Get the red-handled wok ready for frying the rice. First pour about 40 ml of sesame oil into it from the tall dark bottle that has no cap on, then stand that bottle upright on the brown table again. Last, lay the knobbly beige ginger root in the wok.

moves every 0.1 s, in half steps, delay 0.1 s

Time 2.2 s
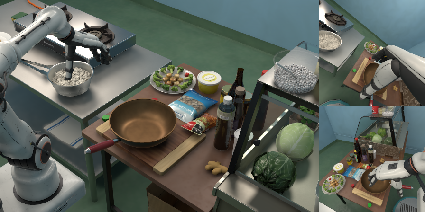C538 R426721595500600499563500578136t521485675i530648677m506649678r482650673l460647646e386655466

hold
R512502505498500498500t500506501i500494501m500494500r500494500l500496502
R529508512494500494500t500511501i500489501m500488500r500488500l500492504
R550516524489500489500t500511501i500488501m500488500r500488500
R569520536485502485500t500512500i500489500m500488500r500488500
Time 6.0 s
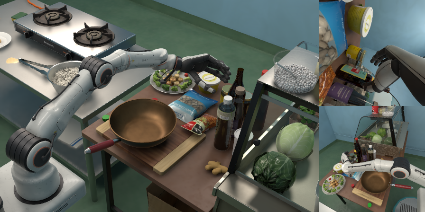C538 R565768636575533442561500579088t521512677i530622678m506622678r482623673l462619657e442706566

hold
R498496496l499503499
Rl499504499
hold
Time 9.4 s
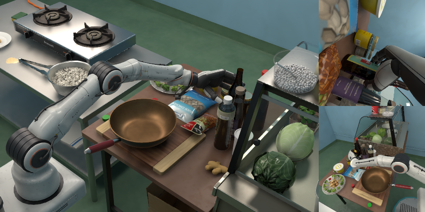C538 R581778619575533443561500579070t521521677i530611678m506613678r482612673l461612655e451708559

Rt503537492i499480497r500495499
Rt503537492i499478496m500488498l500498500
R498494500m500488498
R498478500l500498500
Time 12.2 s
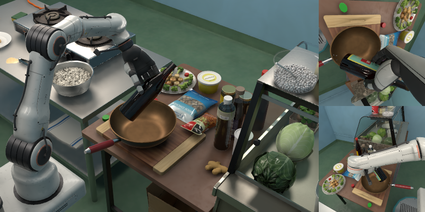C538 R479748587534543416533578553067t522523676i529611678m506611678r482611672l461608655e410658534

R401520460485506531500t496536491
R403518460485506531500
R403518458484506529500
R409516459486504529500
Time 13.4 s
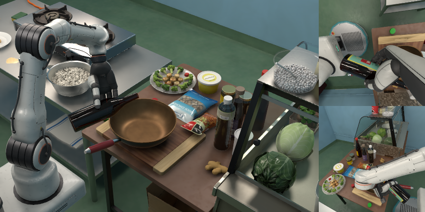C538 R440755571514535407501594535067t520524676i529611678m506612678r482612672l461608655e405656532

hold
hold
R500498496
hold
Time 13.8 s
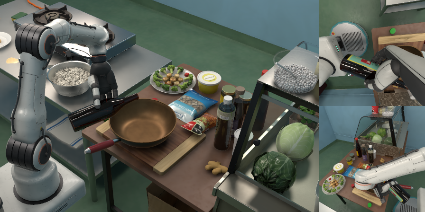C538 R440755571514535407502594535067t520524676i529611678m506612678r482613673l461608655e405656532

hold
R500496498498500504500
R498498498493500513500
R498500498490500523500
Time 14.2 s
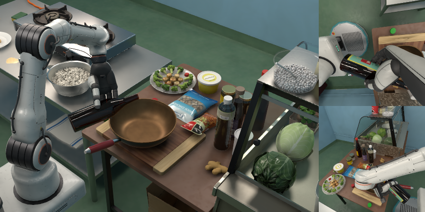C538 R440755571513534407499594534067t520524676i529611678m506612678r482613673l461608655e406657533

R498500498490500521500t500536492
R500498498493502515500
R500498496493502511500
R500498498495500512500t504538491i500477496m500486497r500495499l500498500
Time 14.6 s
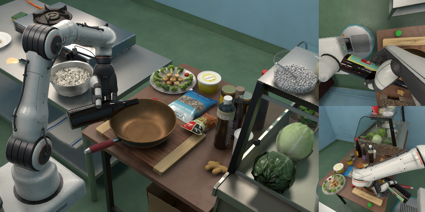C538 R439755571508529405486595528067t520524676i529611678m506612678r482613673l461608655e410660538

R500498498493500515500
R502498498491500517500
R504498498493500513500
R502498498495500510500
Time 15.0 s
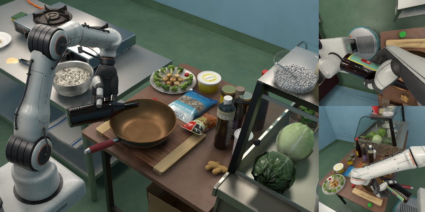C538 R439756571506525403475594522067t522524676i530611678m505612678r482612673l461606655e413663542

R502496498498500506500
R502498498498500504500
hold
hold
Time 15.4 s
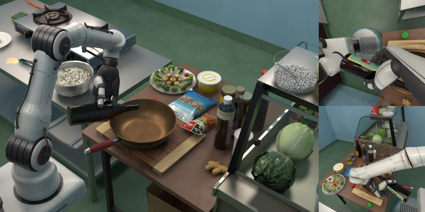C538 R440756571505523403471594521067t522524676i530611678m505612678r482612673l461606655e414664543

R498496498
hold
hold
hold
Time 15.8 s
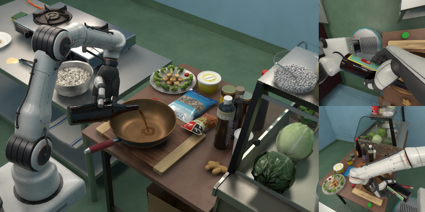C538 R440755571505523403472594520067t522524676i530611678m505612678r482612673l461606655e414664543

R498496498504500494500
R496496498507500487500
R496494496507500483500
R498494496510500481500
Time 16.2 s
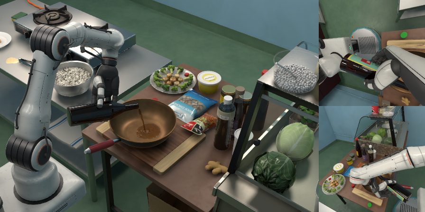C538 R439756571506525403478595523067t522524676i530611678m505612678r482612673l461606655e411661540

R498494498512500477500
R500492500514500473500
R507484509517500469500
R515474517517498467500
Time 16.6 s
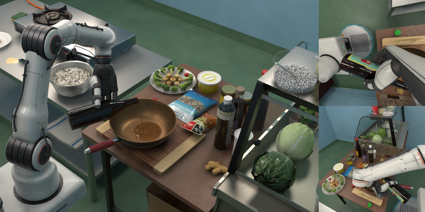C538 R440755571511532406496595532067t522524676i530611678m505612678r482612673l461606655e406657533

R518468524517498467500
R518468524517498467500
R518470524517498467500
R516470523517498467500
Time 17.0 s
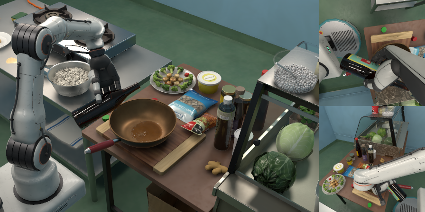C538 R444750577521540411519588544066t523524676i530612678m505612678r482612672l461606655e402654527

R516470523517498469500
R518472524517498469500
R518472524515500467500
R518472522515500467500
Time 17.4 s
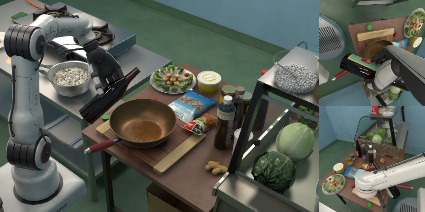C538 R449744583532545417539574555066t524524676i530612678m505612678r482611672l461606655e399653523

R516472523517498467500
R516472523515498467500
R516472523515498469500
R518472524515498469500
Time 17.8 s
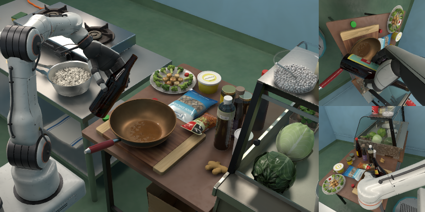C538 R453739589544545422555555563066t524524676i530611678m505611678r482611672l461606655e397652521

R518474522515498467500
R518474522515498467500
R518474522517498467500
R516476521515498469500
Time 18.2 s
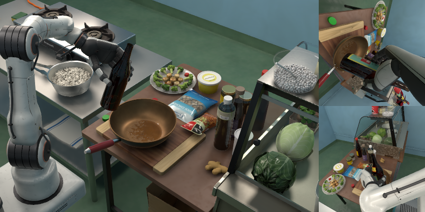C538 R458733595556542428566531569066t524524676i530611678m505611678r482611672l461606655e395652522

R515480517512500473500
R511482515510500479500
R506488506
R502494500500498496500
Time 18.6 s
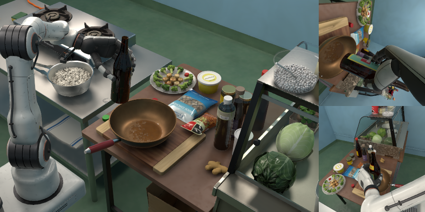C538 R461729599563538432569512571066t524523676i530611678m505611678r482611672l461606655e395653524

hold
hold
hold
hold
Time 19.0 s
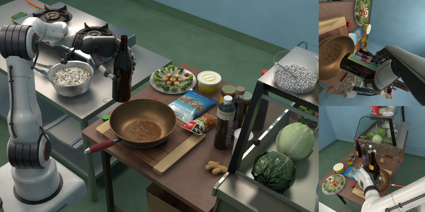C538 R461729599564537433569511572066t524523676i530611678m505611678r482611672l461606655e395653524

hold
hold
hold
hold
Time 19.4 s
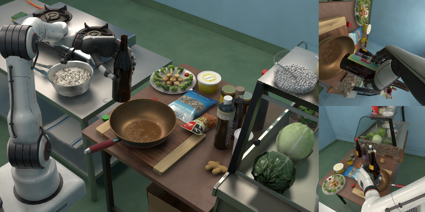C538 R461729599564537433569512572066t524523676i530611678m505611678r482611672l461606655e395653524

hold
hold
hold
hold
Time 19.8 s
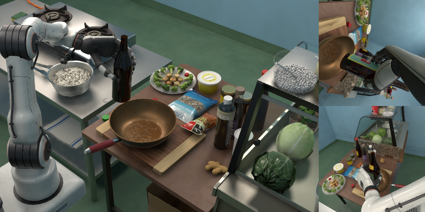C538 R461729599564537433569512572066t524523676i530611678m505611678r482611672l461606655e395653524

hold
hold
hold
hold
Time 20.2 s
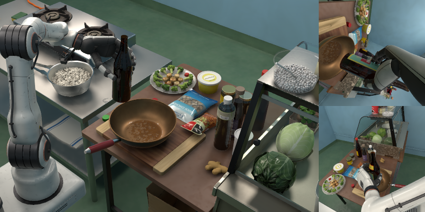C538 R461729599564537433569512572066t524523676i530611678m505611678r482611672l461606655e395653524

hold
hold
hold
hold
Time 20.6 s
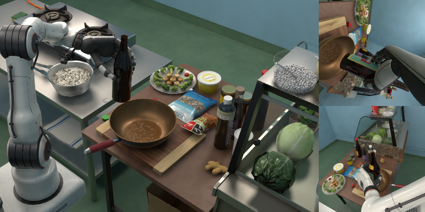C538 R461729599564537432569512572066t524523676i530611678m505611678r482611672l461606655e395653524

hold
hold
hold
hold
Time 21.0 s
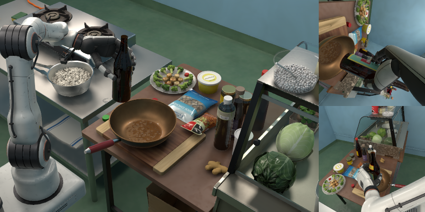C538 R461729599564537432569512572066t524523676i530611678m505611678r482611672l461606655e395653524

hold
hold
hold
hold
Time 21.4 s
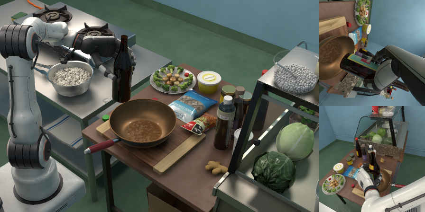C538 R461729599564537432569512572066t524523676i530611678m505611678r482611672l461606655e395653524

hold
hold
hold
hold
